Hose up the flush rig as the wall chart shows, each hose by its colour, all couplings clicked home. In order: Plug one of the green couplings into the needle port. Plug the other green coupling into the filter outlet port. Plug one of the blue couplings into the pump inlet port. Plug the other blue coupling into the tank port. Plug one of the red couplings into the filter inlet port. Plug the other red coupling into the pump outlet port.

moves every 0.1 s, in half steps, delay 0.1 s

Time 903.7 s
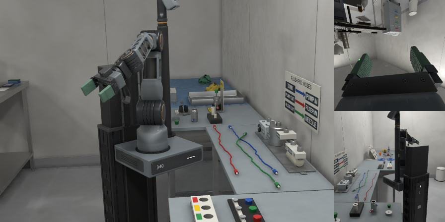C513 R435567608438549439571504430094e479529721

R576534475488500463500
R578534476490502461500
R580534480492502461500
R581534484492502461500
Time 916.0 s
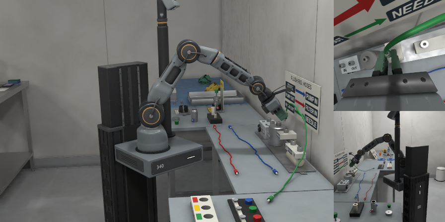C513 R627620713564576506497510401013e521541708

R516504498483492496500
R508502499
R502500500498498498500
hold
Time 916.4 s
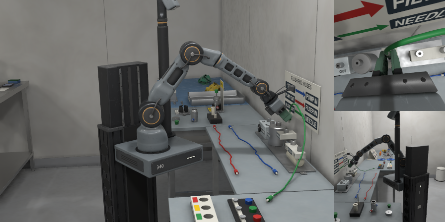C513 R630621713566575502503500400013e522542709

hold
hold
hold
R494506501
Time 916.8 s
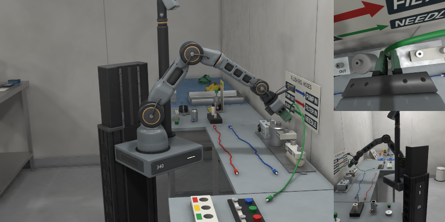C513 R630620713566575502503500400012e522542709

R490514503
R488516505
R488516505500500502500
R492518503
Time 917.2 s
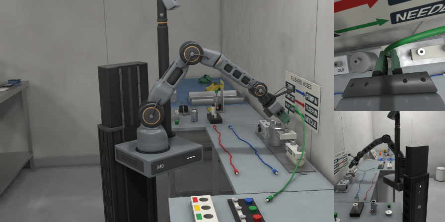C513 R628624714566575502503500400012e522542709

R494518503
R496518500
R498514500
R500512498
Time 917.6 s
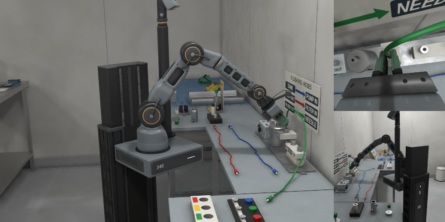C513 R627627714566575502503501400012e523542709

R500512500
R500514500
R500518498
R500528498498500504500
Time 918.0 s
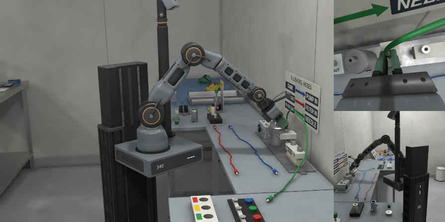C513 R627629714566575502503500400012e524543709

R500538498499500508500
R500548498499500510500
R500554498499500512500
R498550498
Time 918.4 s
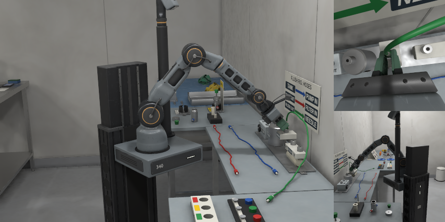C513 R627631714566575502503500400013e526544709

R498548500499500512500
R500534500499500508500
R500518500499500506500
R500506500500500504500
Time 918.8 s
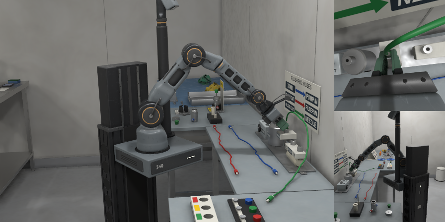C513 R627631714567574502503500400014e525544709

R500498500500500502500
hold
R500496498
hold
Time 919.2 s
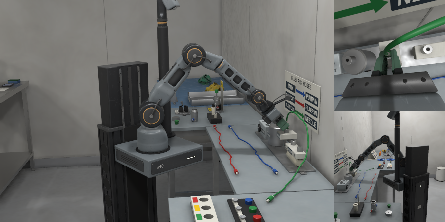C513 R627631714566575502504500400014e525544709

hold
R500496500500500498522
hold
hold
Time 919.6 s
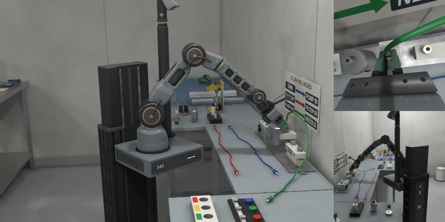C513 R627631714567575502504500400018e525544709

hold
hold
hold
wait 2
R483498496498500500500
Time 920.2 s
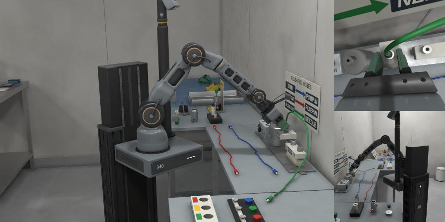C513 R627630714567574502504500400036e525544709

R469496493
R467496491494500501500
R475498490488500503500
R479498488484500504500
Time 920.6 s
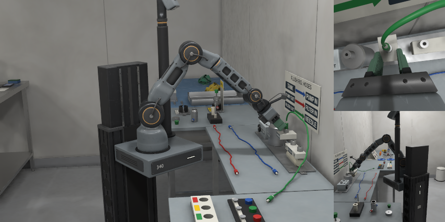C513 R621630713566575500504497400036e520541709

R474496480482498504500
R462494465475496506500
R455492452467496509500
R452492440465496511500
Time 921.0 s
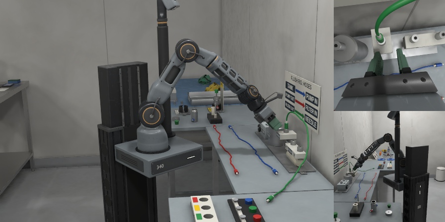C513 R615629707563577489506481402036e515537709

R451494432465496513503
R452494422467494515500
R454494416468494519505
R455496408468494521500
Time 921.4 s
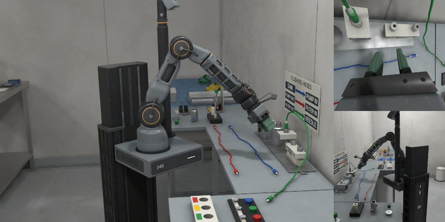C513 R604627692556578472513458410036e510534706

R456496404470494521504
R460496397472496523500
R461496393472496525504
R465498393474494527500
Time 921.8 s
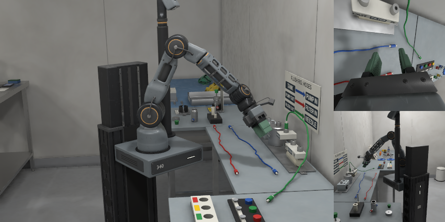C513 R595626671545579458525443421048e507534702

R467500393476494526503
R469500392477494528500
R469502392479494530503
R473502390481496530500
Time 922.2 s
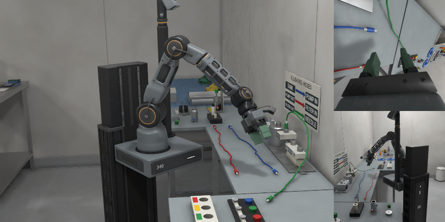C513 R588626648531578446541438433055e509535695

R475504392481496532500
R478506394483496534500
R480508397485496534500
R482510401487496533500
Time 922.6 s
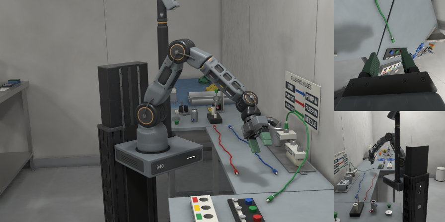C513 R582627626514577438558443442055e514540687

R483512407487496535500
R486512415492496537500
R488514421494496537500
R491516429496496537500
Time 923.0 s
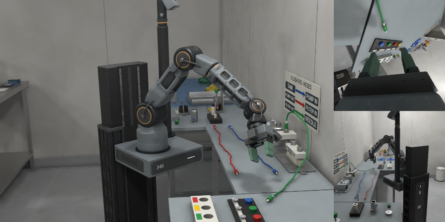C513 R578630607496574433574457448055e521548678

R494518436498498536500
R497518444500500536500
R497520452501498536500
R498522462503498536500
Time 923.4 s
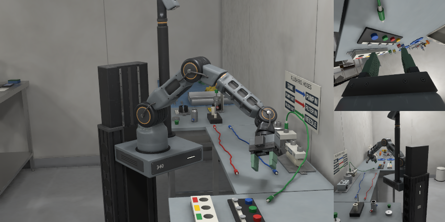C513 R577634593477570432583478449055e528559670

R497522472505500532500
R500518482504500524500
R501514488504500516500
R502508496
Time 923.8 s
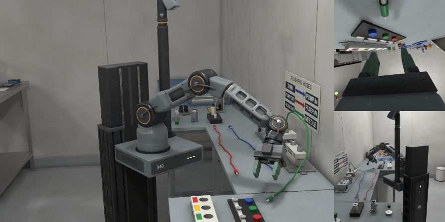C513 R577638588464566435586498450055e533569666

R500504498500500502500
hold
R500500500
R502502502500500500479
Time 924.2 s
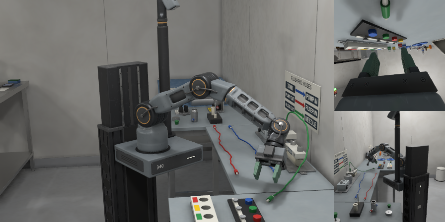C513 R577639588462566435586500449055e533570665

R507510505500502500500
R513522511500506500500
R518536516502508498500
R520544518502510498500
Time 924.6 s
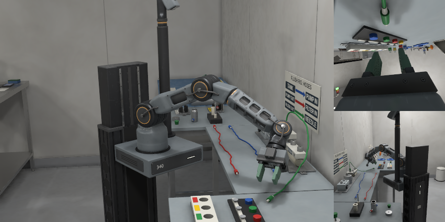C513 R579643590460566437584500446034e536574665

R513548513502514498500
R507550507504514498500
R502548504
R500542502500504500500
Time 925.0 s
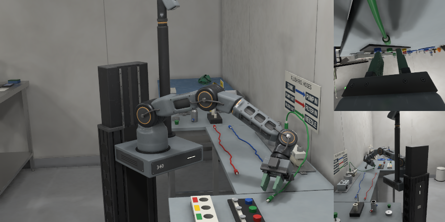C513 R581653592456568442580500440034e539584664

R500532500
R500524500
R500512500
hold
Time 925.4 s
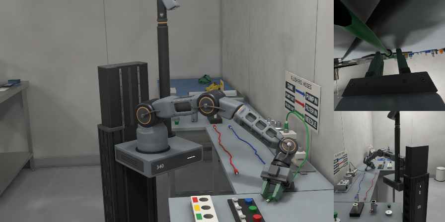C513 R581658592455568442579500439034e540588664

R500504500500500500466
hold
hold
hold
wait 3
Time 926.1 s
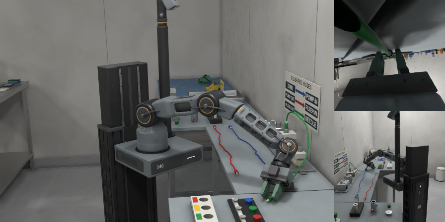C513 R581658592455568442579501439021e540588664

hold
hold
hold
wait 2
R500486500499498494500
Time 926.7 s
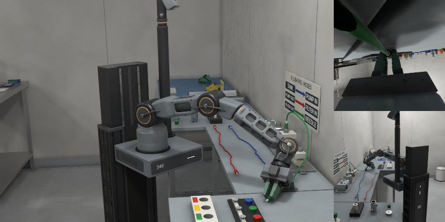C513 R581658592455568442579500439014e540588664

R500470504497498486500
R501456512492500477500
R504454520489502469500
R507456529490502463500
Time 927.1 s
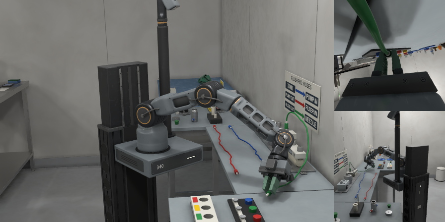C513 R581651594466570438578484439014e537574667

R510458539492500461500
R513458549496500462500
R516460557498502462500
R518464563500504462500
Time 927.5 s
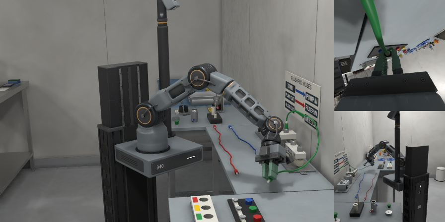C513 R584642604486574435569460440014e530558674

R521466568504504461500
R523468576506504461500
R526470582508504463500
R529472588510506463500
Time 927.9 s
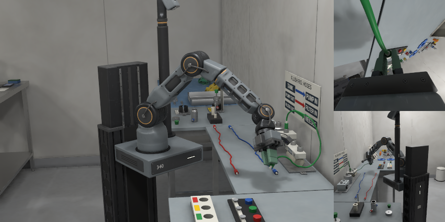C513 R589635620506578437554445436014e524548683

R531474591512506463500
R533476595515506464500
R536480599519506466500
R538484599521506466500
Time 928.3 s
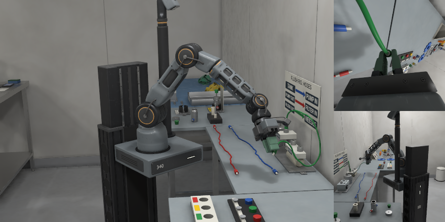C513 R596630640524580444535440428014e519541692

R540484599521506468500
R542486596523506470500
R541492594525506469500
R543494588525504471500
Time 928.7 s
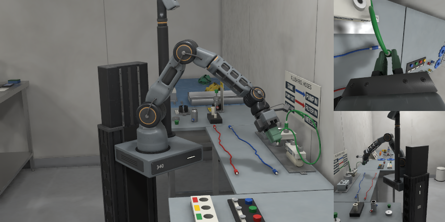C513 R605627661540580456517446418014e517539698

R542494584528504473500
R544498578530506475500
R543500572532506477500
R542504562534504479500
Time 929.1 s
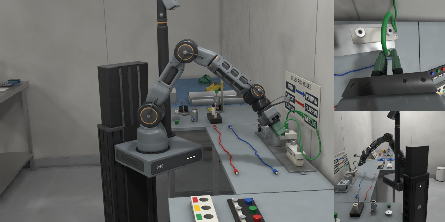C513 R615626678554579470504463407014e518539701

R541506552534504481500
R536506541531504485500
R531506529527502489500
R524506518521502492500
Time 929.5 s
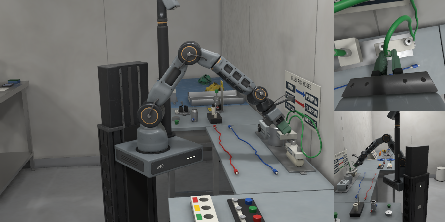C513 R623628687562577486498484401014e522541702

R521506510518502494500
R517506508516502496500
R513506505514500497500
R510504503512500497500
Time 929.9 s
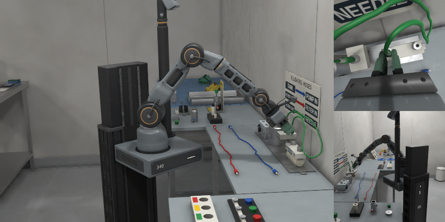C513 R627629689565576495496496400014e524543701

R508502501508500497500
hold
hold
hold
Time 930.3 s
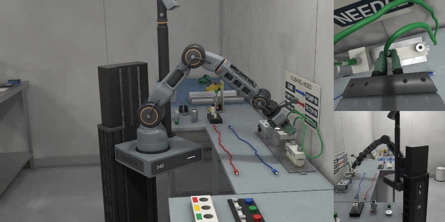C513 R628629689566575497496500400014e525544700

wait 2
R500508500502500500500
R500518498502502500500
R500522498
R500516500
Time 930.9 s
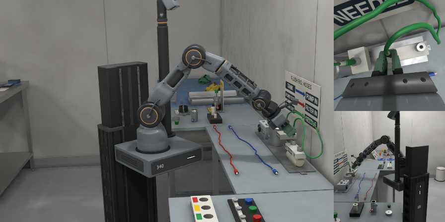C513 R628632689566575497495501400014e526545700

R500512500
R500512500
R500516500
R500518500
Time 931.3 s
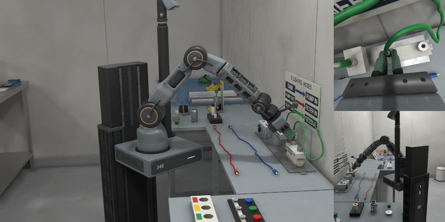C513 R628635689566575497495500400014e527546700

R498526500500498504500
R498538500501498508500
R498546500501500510500
R496554500501500512500
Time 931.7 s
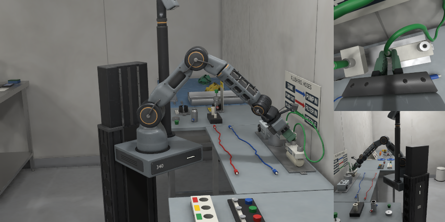C513 R628637689566575497496500400014e529547699

R496548500
R496546500
R498532500503498508500
R498516500502498504500
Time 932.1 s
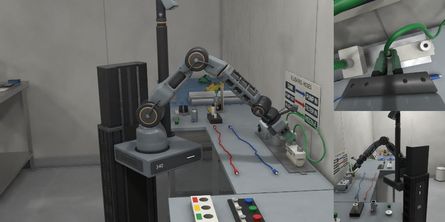C513 R628637689566575497495500400014e529547699

R498506500502500502500
R498498500500500500500
R498496500
hold
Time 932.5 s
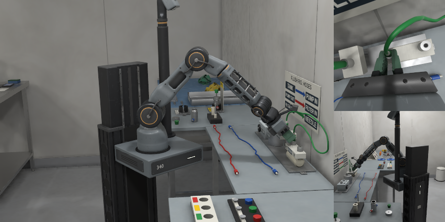C513 R628637689566575497495500400014e528547699

hold
hold
hold
hold
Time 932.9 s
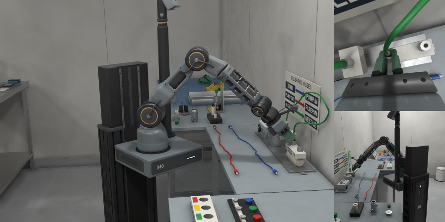C513 R628637689566575497495500400014e528547699

hold
hold
R498496500500500500522
hold
hold
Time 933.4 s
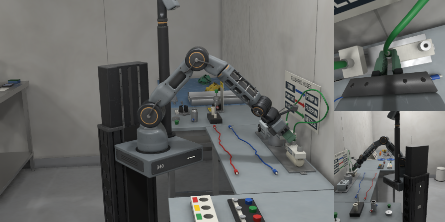C513 R628637689566575497495500400014e528547699

hold
hold
hold
hold
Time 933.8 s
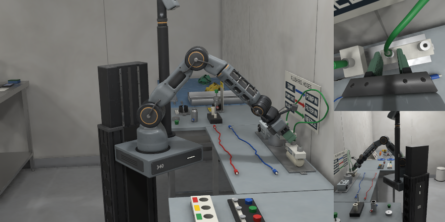C513 R628637689566575497495500400036e528547699

R500500500
hold
hold
R488498501
R474496505502500500500
